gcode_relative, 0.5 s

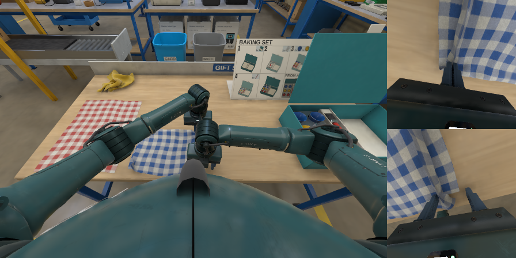R 342 -35 20, 0 1 -100, -10 -100 -1, 66. L 502 -19 22, -1 -1 -100, 7 100 -1, 2. Base. Head 0 52. Camera 105 0 546, 62 0 -78, 0 -100 0

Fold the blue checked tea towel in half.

T1 G91 G1 X-0.9 Y0.9 Z5.5
T2 G91 G1 X0.0 Y0.0 Z0.0 A0.0 B0.0 C0.0 S0.0
